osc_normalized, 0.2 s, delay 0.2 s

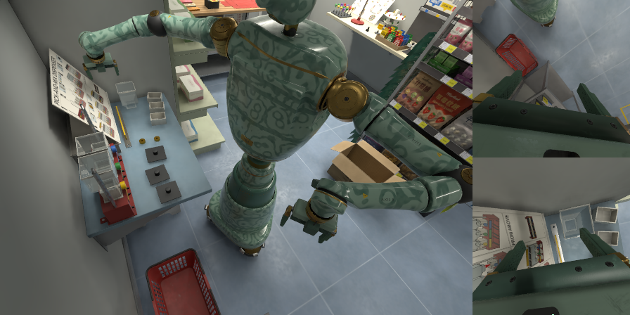R 318 -783 998, -15 -37 -92, -94 35 1, 108. L 295 357 1025, 0 -1 -100, -34 94 -1, 110. Base. Camera 679 347 1680, -52 -37 -77, -68 73 10

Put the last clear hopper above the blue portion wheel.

[-0.176, 0.007, -0.163, -0.055, 0.019, -0.014, -0.96, 0.000, 0.000, 0.000, 0.000, 0.000, 0.000, -1.00, 0.000, 0.000, 0.000]
